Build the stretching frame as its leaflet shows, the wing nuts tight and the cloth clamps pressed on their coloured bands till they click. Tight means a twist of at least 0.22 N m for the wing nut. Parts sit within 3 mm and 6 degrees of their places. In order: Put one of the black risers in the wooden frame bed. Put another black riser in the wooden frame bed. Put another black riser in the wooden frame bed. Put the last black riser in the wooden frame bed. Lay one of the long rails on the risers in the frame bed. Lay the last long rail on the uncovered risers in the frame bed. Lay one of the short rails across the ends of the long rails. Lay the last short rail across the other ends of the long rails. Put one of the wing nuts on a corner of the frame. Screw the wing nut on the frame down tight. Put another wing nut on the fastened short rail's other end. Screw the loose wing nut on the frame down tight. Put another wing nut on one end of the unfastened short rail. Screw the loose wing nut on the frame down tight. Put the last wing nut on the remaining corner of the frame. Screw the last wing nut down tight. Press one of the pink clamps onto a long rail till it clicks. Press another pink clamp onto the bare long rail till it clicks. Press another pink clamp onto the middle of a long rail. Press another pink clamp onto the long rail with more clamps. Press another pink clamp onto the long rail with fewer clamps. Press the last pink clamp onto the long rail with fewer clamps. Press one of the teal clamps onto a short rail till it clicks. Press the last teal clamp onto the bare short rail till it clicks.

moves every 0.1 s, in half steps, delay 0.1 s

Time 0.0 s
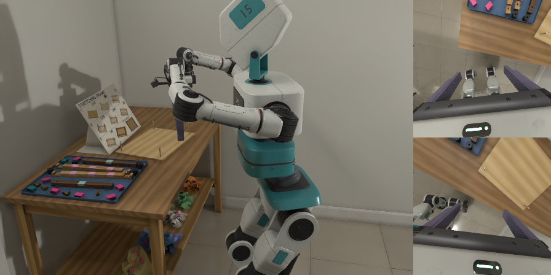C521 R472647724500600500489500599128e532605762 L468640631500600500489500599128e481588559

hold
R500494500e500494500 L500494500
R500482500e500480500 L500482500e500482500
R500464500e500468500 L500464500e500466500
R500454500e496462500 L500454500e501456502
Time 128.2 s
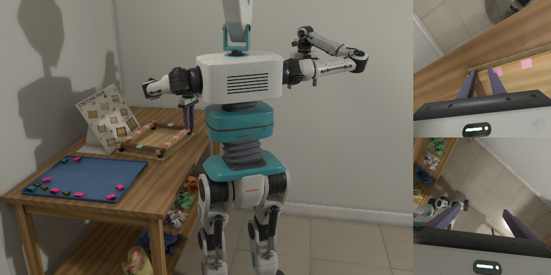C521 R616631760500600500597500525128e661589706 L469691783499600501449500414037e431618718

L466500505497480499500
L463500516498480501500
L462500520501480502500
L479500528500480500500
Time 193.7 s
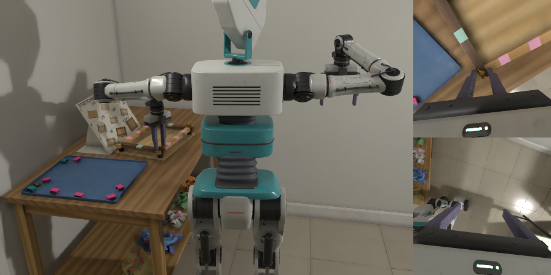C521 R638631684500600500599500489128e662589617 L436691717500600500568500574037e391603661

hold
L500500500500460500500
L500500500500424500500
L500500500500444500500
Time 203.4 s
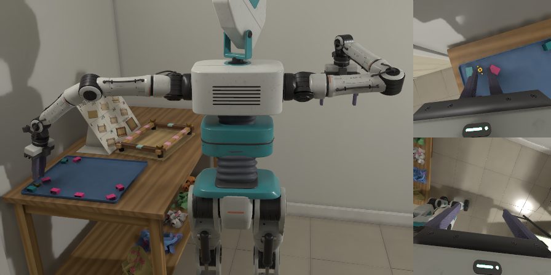C521 R638631684500600500599500489128e662589617 L308697654474596510534499594027e387593631

hold
hold
hold
hold
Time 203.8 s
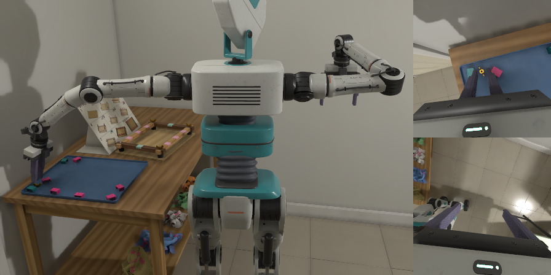C521 R638631684500600500599500489128e662589617 L308698654474596509533500594027e387593632

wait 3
Le500506487
Re500500500 Le503512478
Le504516476
Le503518478
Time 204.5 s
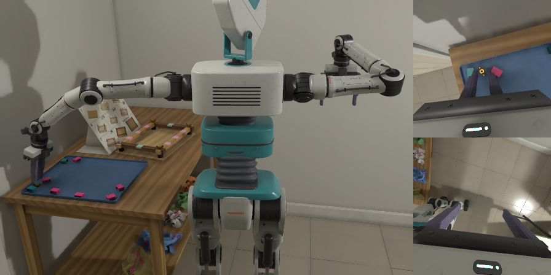C521 R638631684500600500599500489128e662588617 L308698654474596510533500594027e388595628

L500502500e506518478
Le505518481
Le505522481
L499500498500498500500e507524479
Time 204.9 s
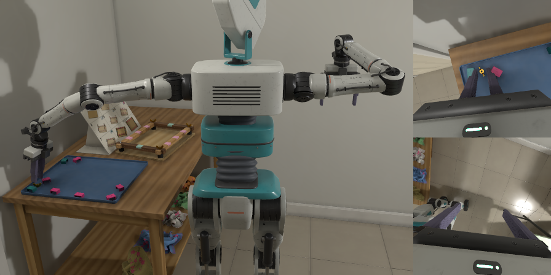C521 R638631684500600500599500489128e662588617 L308698654474596509533500594027e388600624

L500500500e505522483
Le504514489
hold
hold
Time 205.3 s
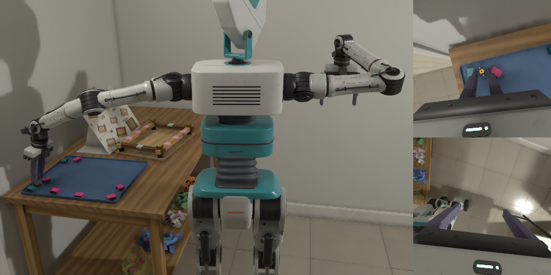C521 R638631684500600500599500489128e662588617 L308698654474596509532500595027e389603621

L498500501500500500493
hold
hold
hold
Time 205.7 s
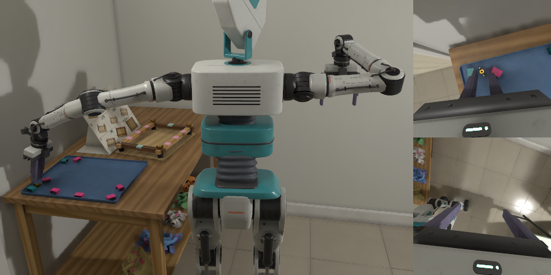C521 R638631684500600500599500489128e662588617 L307698654474596509532500595027e389603621

hold
hold
hold
L499510498
L498526497500502500500
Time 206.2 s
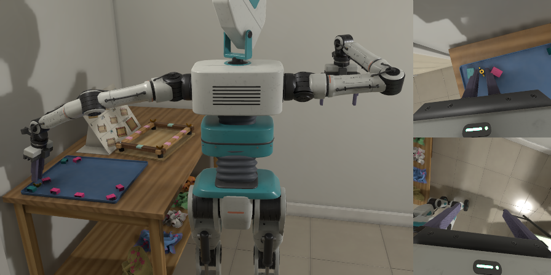C521 R638631684500600500599500489128e662588617 L307698654474596509532500595020e389604622

L499534498e505530509
L500532500e506530508
L502520499e504522505
L500508500
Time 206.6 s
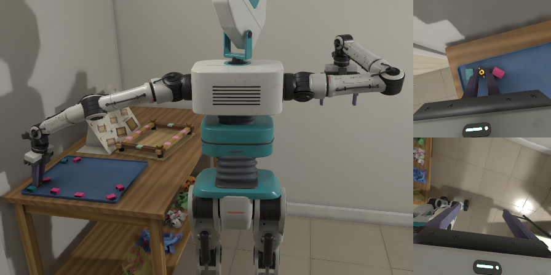C521 R638631684500600500599500489128e662588617 L307705653474596510533500594020e390610624

hold
hold
L500500500500500500480
hold
hold
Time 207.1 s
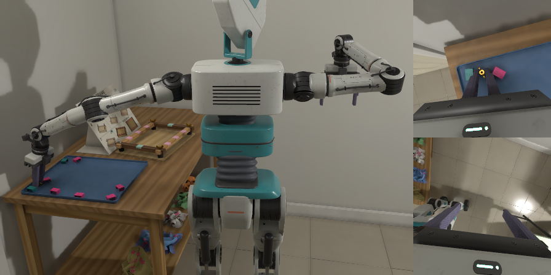C521 R638631684500600500599500489128e662588617 L307705653474596510533500594020e390610624

hold
hold
L500486500
L500466500
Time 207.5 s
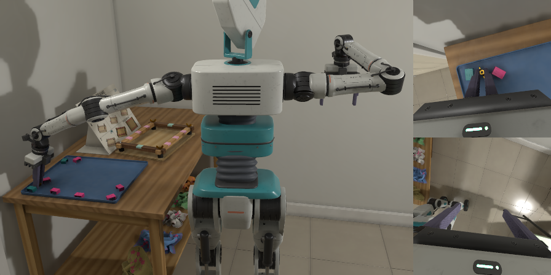C521 R638631684500600500599500489128e662588617 L307705653474596510533500594013e390609623

L509452508
L520442522
L536450543
L554470562e504470476
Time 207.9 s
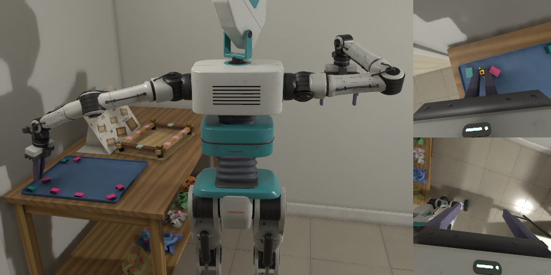C521 R638631684500600500599500489128e662588617 L310694657473596509533500594013e390599617

L562486573500502500500
L564488575
L566488575
L566488575
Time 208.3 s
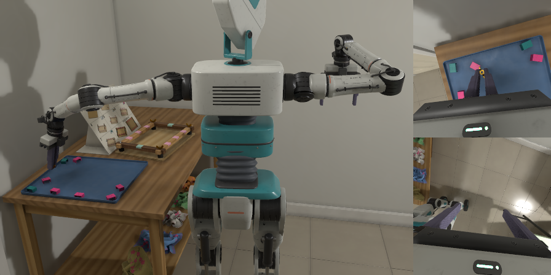C521 R638631684500600500599500489128e662589617 L324690672473596509534500594013e390595617

L564488575502502499500
L564488575
L565488573
L565488573
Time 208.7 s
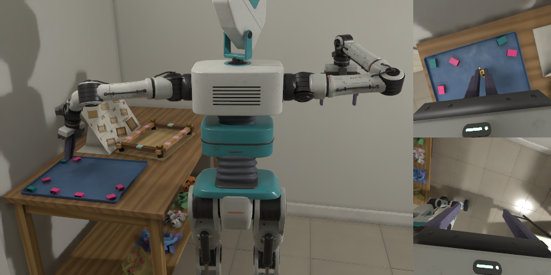C521 R638631684500600500599500489128e662589617 L338687689473596510535500594013e388593622

L564488575500502500500
L565488576
L564488575
L564488575500502500500
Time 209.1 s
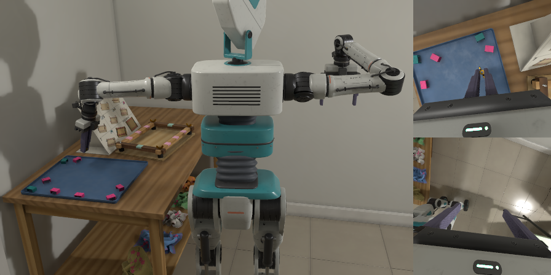C521 R638631684500600500599500489128e662589617 L352685705473596510535500594013e387593631

L565488573
L564488575
L564488575502502499500
L564488575
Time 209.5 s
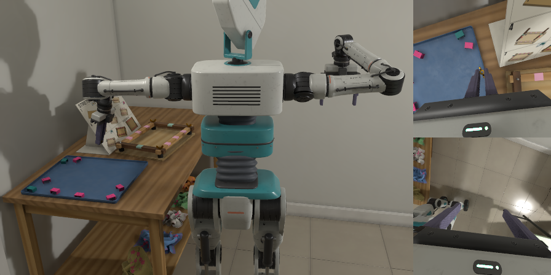C521 R638631684500600500599500489128e662589617 L366682721473596510536500593013e387595644

L562486573
L559488568500502500500
L550490557e513500559
Re500500500 L539492543e513494546
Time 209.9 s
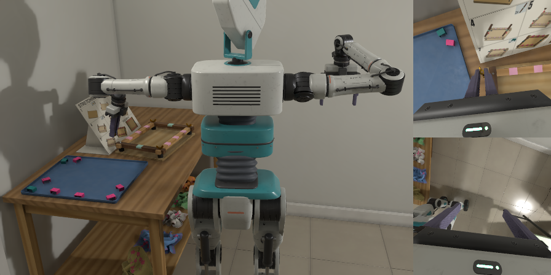C521 R638631684500600500599500489128e662588617 L379679736474596511537500593013e390596658

L523496526
L507498509
hold
hold
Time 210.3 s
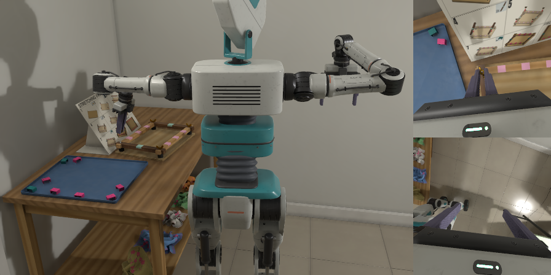C521 R638631684500600500599500489128e662589617 L383679741474596511537500593013e391595662

hold
hold
hold
L502520499
L500540497
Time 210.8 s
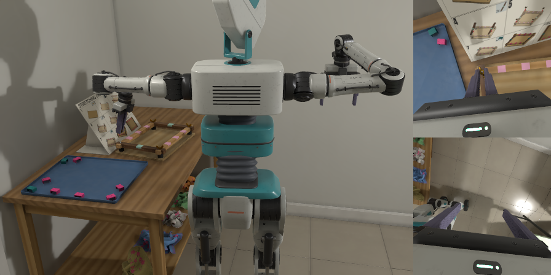C521 R638631684500600500599500489128e662589617 L383680741474596511537500593013e391595662

L500546497
L499542498
L500534500
L500526500500502500500
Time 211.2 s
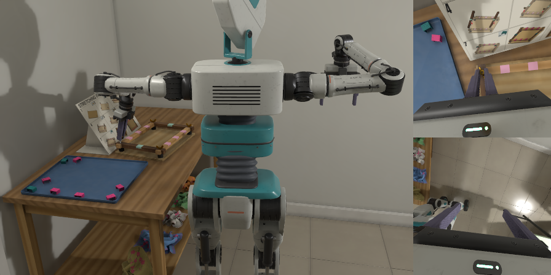C521 R638631684500600500599500489128e662589617 L383689741474596511537500593013e392597664

L500514500500514500500
L500504500500528500500
L500502500500536500500
L500502500500536500500
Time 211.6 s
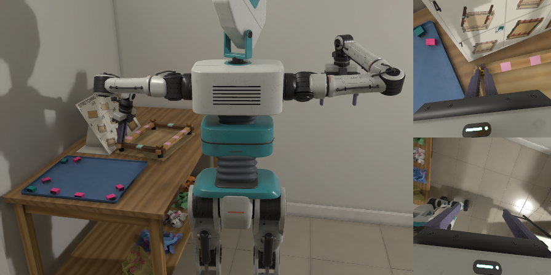C521 R638631684500600500599500489128e662589617 L383691741476596515553500585013e391597662

L500502500500536500500
L500502500500536500500
L501502502500536500500
L501502502500534500500
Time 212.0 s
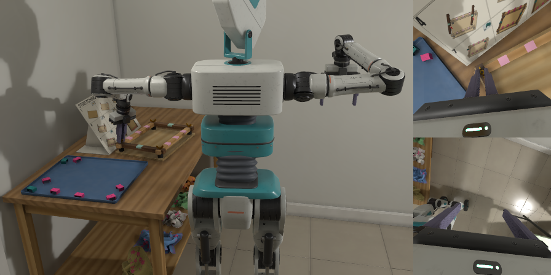C521 R638631684500600500599500489128e662589617 L383691740481596521574500568013e390597658

L501502502500536500500
L501502502500536500500
L501502502500536500500
L501502502500534500500
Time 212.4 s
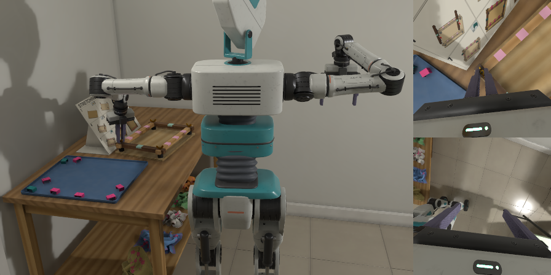C521 R638631684500600500599500489128e662589617 L383691740487596525589500546013e389596655

L501502502500534500500
L501502502500536500500
L501502502500536500500
L501502502500536500500
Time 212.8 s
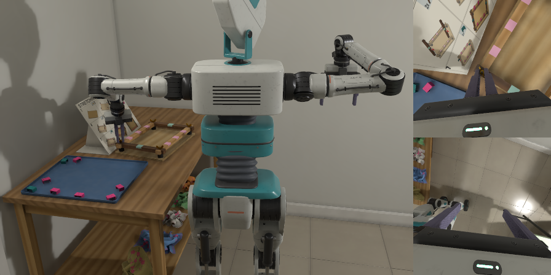C521 R638631684500600500599500489128e662589617 L383691740494596527598500521013e389596653

L501502502500536500500
L501502502500536500500
L501502502500534500500
L501502502500534500500
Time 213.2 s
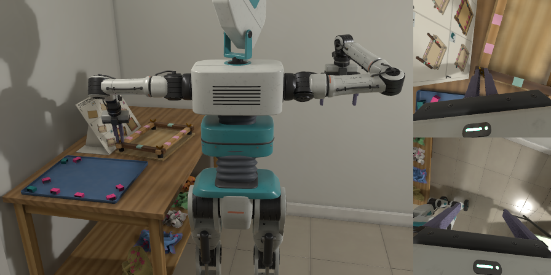C521 R638631684500600500599500489128e662589617 L383691740501596528600500495013e389596653

L501502502500536500500
L501502502500536500500
L501502502500534500500
L503502500500532500500
